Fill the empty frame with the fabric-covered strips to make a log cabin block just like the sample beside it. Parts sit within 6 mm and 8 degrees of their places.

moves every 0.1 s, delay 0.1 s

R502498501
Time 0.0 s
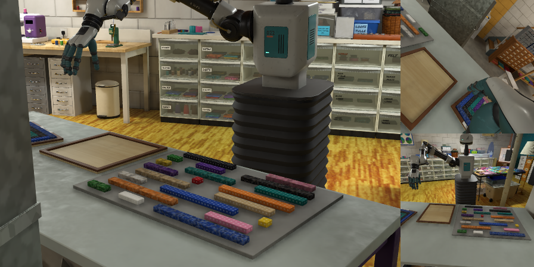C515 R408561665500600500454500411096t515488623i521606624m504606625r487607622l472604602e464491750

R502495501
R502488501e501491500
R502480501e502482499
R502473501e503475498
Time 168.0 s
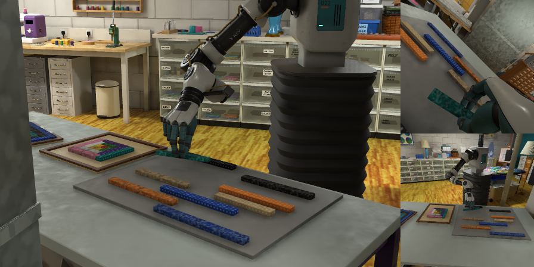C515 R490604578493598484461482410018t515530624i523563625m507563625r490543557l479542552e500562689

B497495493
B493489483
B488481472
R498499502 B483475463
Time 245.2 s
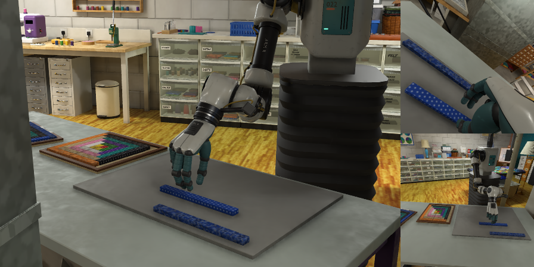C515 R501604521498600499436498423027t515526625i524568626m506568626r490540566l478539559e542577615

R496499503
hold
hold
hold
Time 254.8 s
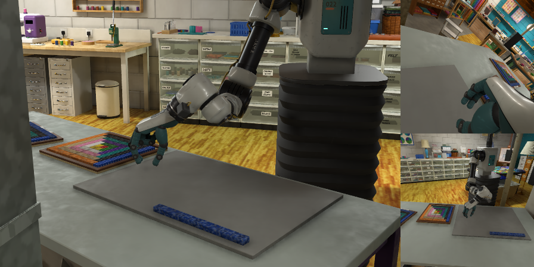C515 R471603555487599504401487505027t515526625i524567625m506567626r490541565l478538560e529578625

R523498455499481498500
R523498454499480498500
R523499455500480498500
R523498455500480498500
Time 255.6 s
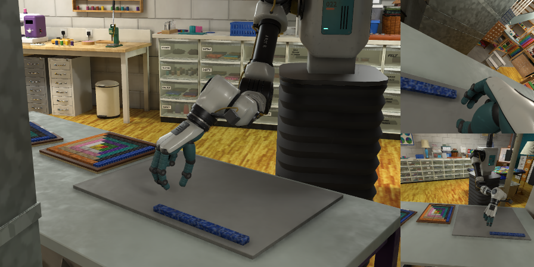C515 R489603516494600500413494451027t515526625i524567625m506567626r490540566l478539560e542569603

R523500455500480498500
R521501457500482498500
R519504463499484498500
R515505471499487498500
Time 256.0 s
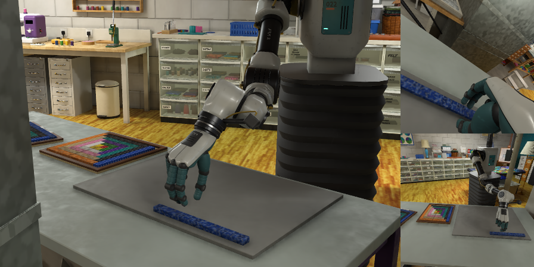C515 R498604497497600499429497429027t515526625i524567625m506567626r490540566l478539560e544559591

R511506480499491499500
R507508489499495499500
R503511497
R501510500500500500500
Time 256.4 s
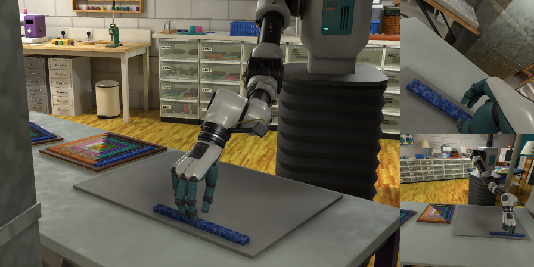C515 R501609491499600498436498423027t515526625i524567625m506567626r490540566l478539560e545552586

R501508502
R501504501
hold
hold
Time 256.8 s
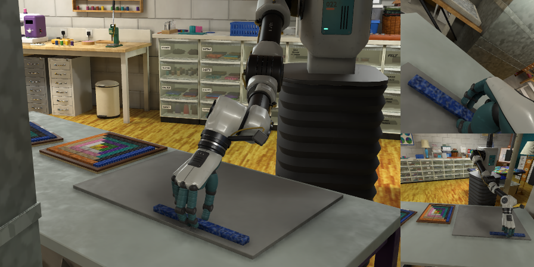C515 R501612491499600499436498423027t515526625i524567625m506567626r490540566l478539560e545552586

R501498502
hold
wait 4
R501497502
hold
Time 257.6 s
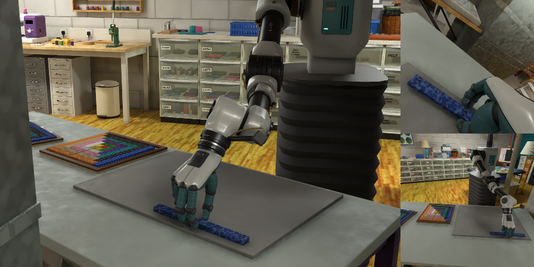C515 R501612491499600498436498423027t515526625i524567625m506567626r490540566l478539560e545552586

hold
hold
Rt500506500i500496500m500494500
hold
Rt500506500i500495500m500494500
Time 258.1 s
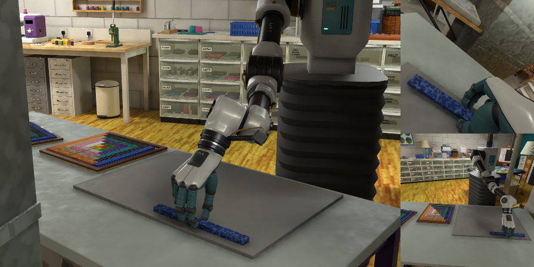C515 R501611491499600499436498423022t515528625i524565625m506564626r490540566l478539560e545552586

Rt500501499i500495500m500499499
Rt500503499i500499500m500498499
Rt500508498i499499499m500496498r500500499l500501499
Rt501511498i499498499m500495499r500500497l501500497
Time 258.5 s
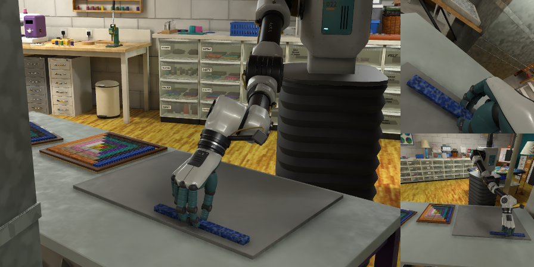C515 R501611491499600498436498423019t515529625i524563626m507563626r490540566l478539560e545552586

R501494501l501501497
R501490501t500508498m499495498r500500497
R501485501i500496499r500500497l501500498
R501484503l500500498
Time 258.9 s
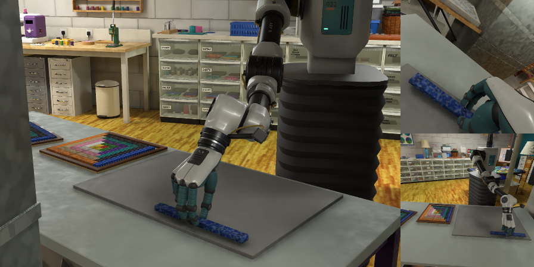C515 R501610491499600498436498423018t515531625i523564625m507563626r490540563l479539557e545552586

R498485508500498500500r500500497l500500498
R495489517500496500500
R490491528499494500500r500501498l500501498
R486492538499492501500
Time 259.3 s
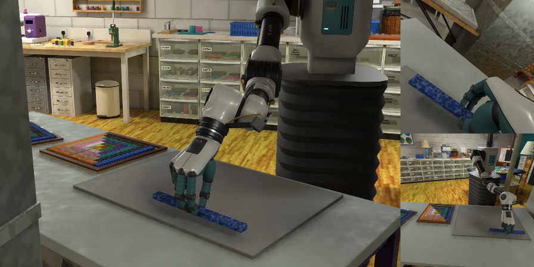C515 R500605494499600498438498422018t515530625i524563625m506563626r490540560l479540554e544557590

R482494546499491501500
R481495550499490500500r499501499l500501499
R480497552499489500500
R480498551499488501500
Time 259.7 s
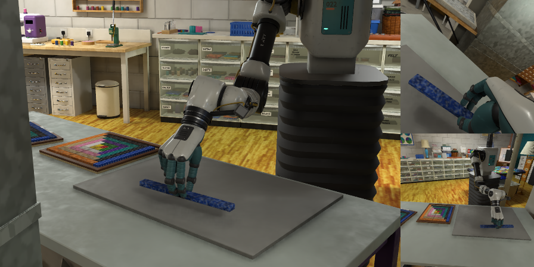C515 R491603515498600496450496414018t515530625i524563625m506563626r490541558l478541552e532573614

R480499551499489501500
R481499550499489500500
R483499546499490500500
R485499539499491500500
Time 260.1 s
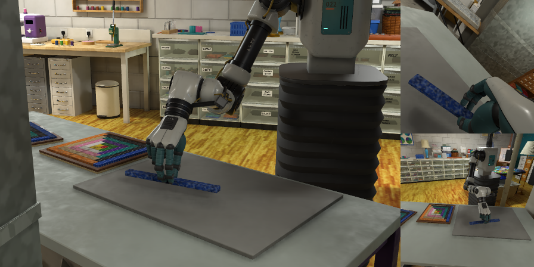C515 R484603533497600494463494407018t515530625i524563625m506563626r490542558l478541552e519575632

R490500528499494500500
R494500519499496500500
R498500509
R499499503
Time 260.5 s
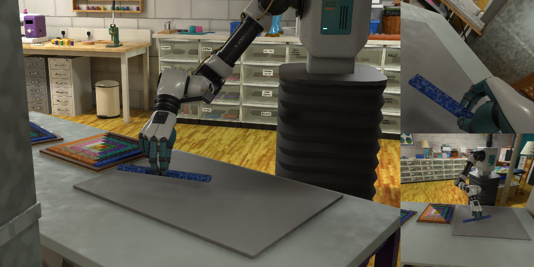C515 R479604547498600492473492404018t515530625i524563625m506563626r490542558l478541552e505569651

hold
R501499500501500500500
hold
R501498500
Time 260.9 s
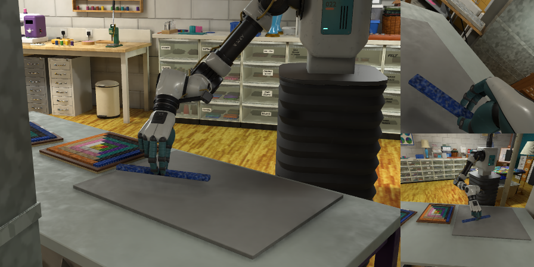C515 R479604547498600493473493404018t515530625i524563625m506563626r490542558l478541552e505568651

hold
hold
hold
R500499499
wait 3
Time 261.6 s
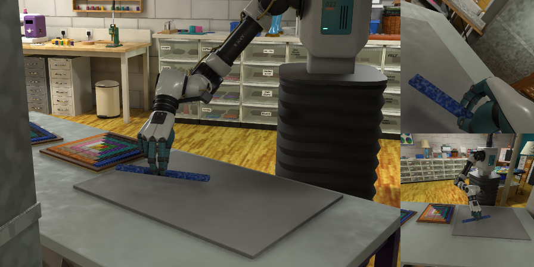C515 R478604546498600493473493404018t515530625i524563625m506563626r490542558l478541552e505569650

B500500499
B495498492
B487495477
B477492460
R500496506499500500500 B469490446
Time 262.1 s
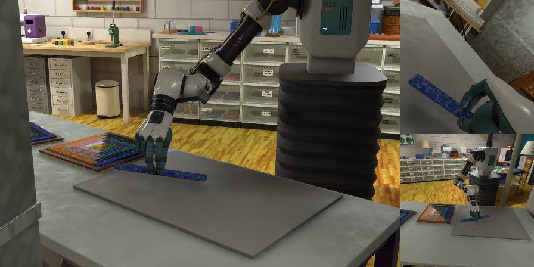C515 R473605554498600494469493405018t515530625i524563625m506563626r490542558l478541552e504568662

R501496505 B463488436
B460487430
Rt499508498i499496499m500496499r500501499 B458487428
B460488431
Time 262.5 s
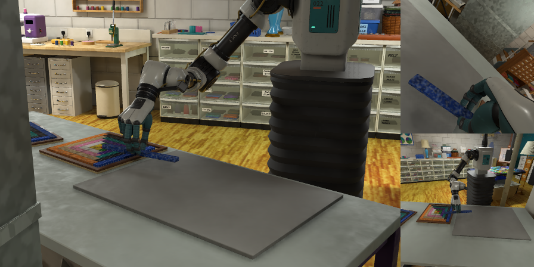C515 R455604598496600493452493413018t515530625i524563625m506563626r490542558l478541552e506568698

B465489438
B471490448
B479493463
B488496479
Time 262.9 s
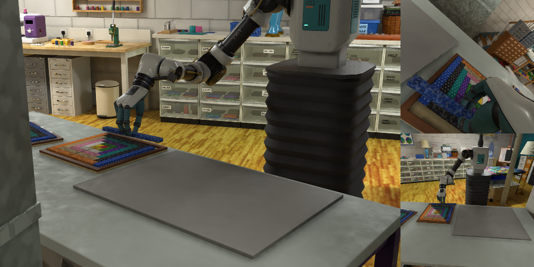C515 R447604639495600494437492422018t514530625i523563625m506563626r490542557l478541552e513569725

hold
hold
hold
hold
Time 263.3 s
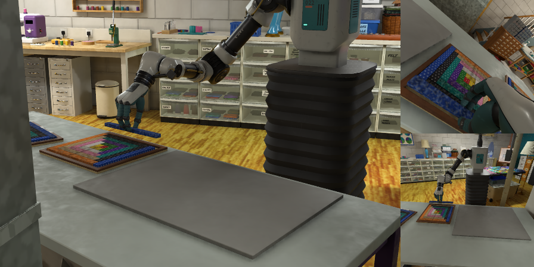C515 R446604643495600494436493424018t514530625i523563625m506563626r490542557l478541552e514569727

hold
hold
Rt501508498
hold
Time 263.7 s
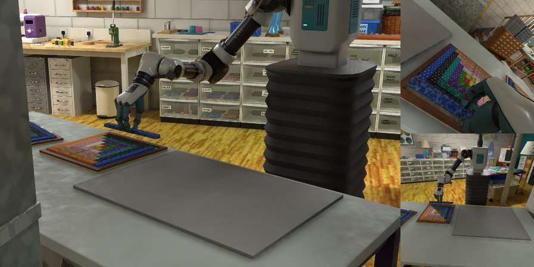C515 R446604644495600494436493424018t514530625i523563625m506563626r490542557l478541552e514568728

hold
R503503498
R505507497501500501500
R504510498503501499500
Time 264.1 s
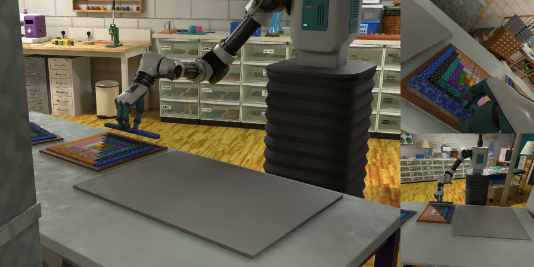C515 R447605643495600494436493424018t515530625i523563625m506563626r490542557l478541552e515570727

R501510498504501497500
R499508496503500497500
R497504494
R498501495499500501500
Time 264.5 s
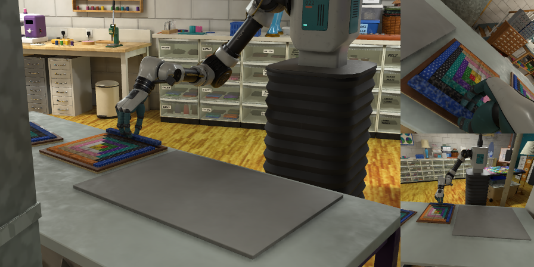C515 R447610642498600499435498424018t515530625i523563625m506563626r490542557l478541552e516572721

R499499498498500503500
R501500501495500505500
R502500502492500507500
R503500503492500507500
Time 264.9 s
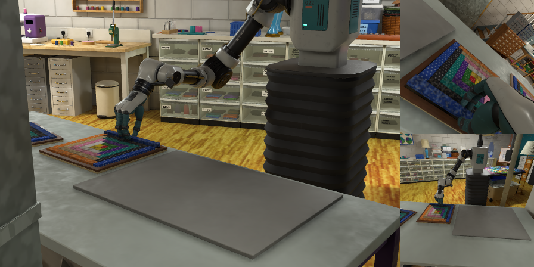C515 R446610641493600494436491424018t514530625i523563625m506563626r490542557l478541552e518572724

R503499502493500506500
hold
R502499500
hold
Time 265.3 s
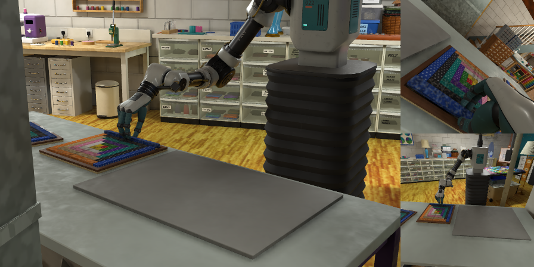C515 R447611642487598486436481425018t514530625i523563625m506563626r490542557l478541552e520572728

hold
Rt501506499i500497499m500497499
Rt500502500i500499500m500499500
Rt500499500i500501500m500501500
Rt500497500i500503500m500503500
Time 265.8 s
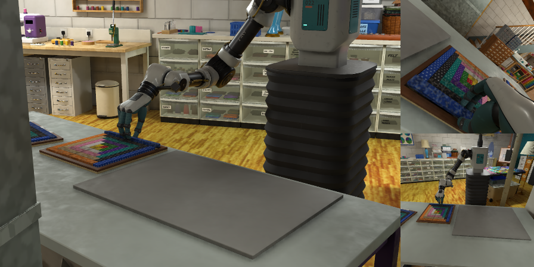C515 R447610642487598486436481425019t515529625i524563625m506563626r490542557l478541552e520572729

Rt500496500i500504500m500504500
Rt500496500
Ri500501500m500502500
Rt500497500
R501498500t500497500
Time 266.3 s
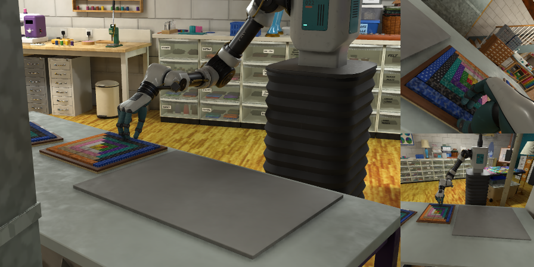C515 R447610642487598486436481425026t514526625i524567625m506568626r490542557l478541552e520572729

R501492500t500497500
R501487499
R501489499t500501500m500501499r500500502l500500502
Rm500500499r500500504
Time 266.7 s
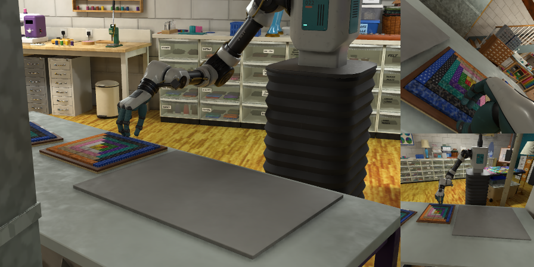C515 R447607642487598486436481425029t514524625i524567625m506568626r490542557l478541552e518571729

Rt501502500r500499504l501497504
Rr500500504l500499503
R501497500t500495500i500506500m500505500r500500502l500500503
R501490500t500483500i500518500m500517500r500500502l500500503
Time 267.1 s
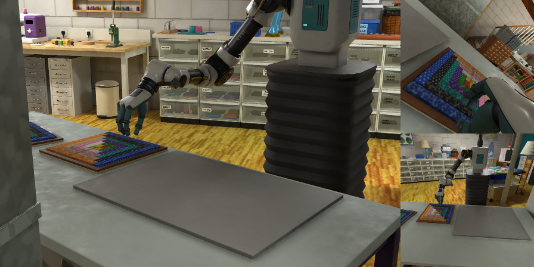C515 R447607642487598486436481425029t515524625i524568625m506569625r490542562l478540557e518571730

R502483499t500482500i500519500m500518500r500500502
R506480495501500499500
R510480490503500498500r500499501l501500501
R518474483505500496500r500499501
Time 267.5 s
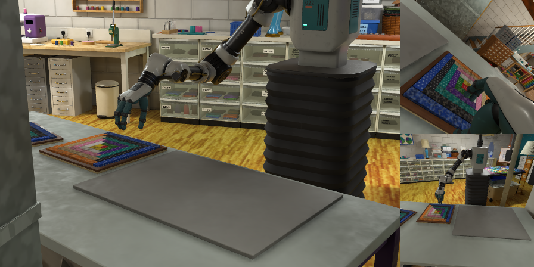C515 R449600640488599488436483425064t515507625i524586625m506586625r490542564l478539559e516570729

R524468478506500494500
R526465476507500493500r500499501
R523467478507500493500
R518473483505500495500
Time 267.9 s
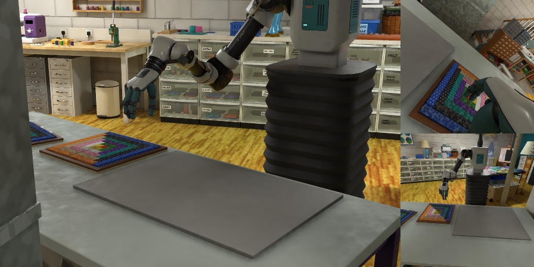C515 R458587632497600497435495424065t515506625i524587625m506587625r490540566l479539559e517574711

R513482489504500497500
R507491495
hold
hold
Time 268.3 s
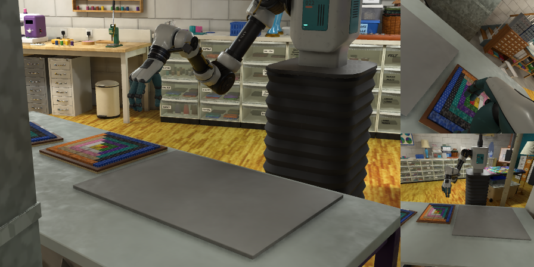C515 R462583629500600500435500424065t515506625i524587625m506587625r490540566l479539559e518574704

hold
hold
R502499500
hold
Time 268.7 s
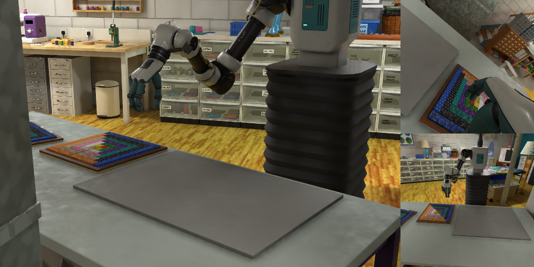C515 R462583629500600500435500424065t515506625i524587625m506587625r490540566l479539559e518574704

hold
hold
hold
hold
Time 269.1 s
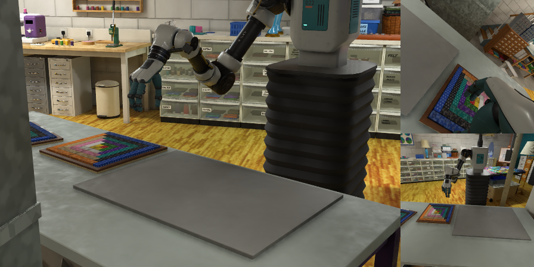C515 R462583629500600500435500424065t515506625i524587625m506587625r490540566l479539559e518574704

done
